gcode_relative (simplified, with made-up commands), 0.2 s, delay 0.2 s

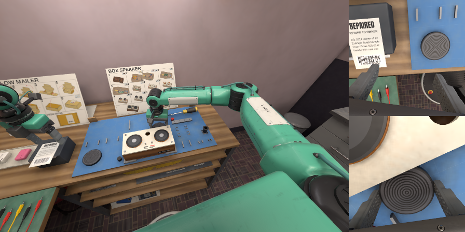R 610 -88 27, 0 0 -100, 34 94 0, 80. L 539 343 181, -1 0 -100, -33 -94 1, 84. Base. Camera 134 -25 575, 68 -23 -70, -32 -95 0

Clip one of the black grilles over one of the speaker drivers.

T1 G91 G1 X0.0 Y0.1 Z16.3 A0.0 B0.0 C0.0 S70.4
